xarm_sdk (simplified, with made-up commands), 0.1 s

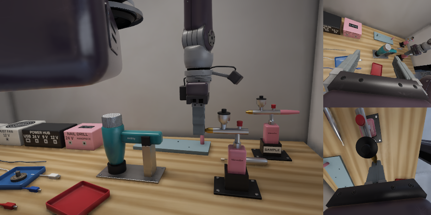R 252 -386 1017, -3 2 -100, -92 40 4, 1. L 328 98 1211, 49 -65 -58, -56 -74 36, 94. Base. Camera -227 -229 1177, 97 -13 -19, -14 -99 -6
right.set_servo_cartesian([251.8, -385.6, 1017.2, 177.8, 0.6, -113.7])
right.set_gripper_position(8)
left.set_servo_cartesian([327.6, 98.1, 1211.4, 148.2, -47.2, -12.7])
left.set_gripper_position(850)
base.move(0.0, 0.0, 0.0)

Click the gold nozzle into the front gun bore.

right.set_servo_cartesian([252.3, -391.6, 1015.9, 178.8, 0.5, -113.9])
right.set_gripper_position(136)
left.set_servo_cartesian([327.1, 95.7, 1211.8, 148.5, -47.2, -12.9])
base.move(0.1, 0.1, 0.0)
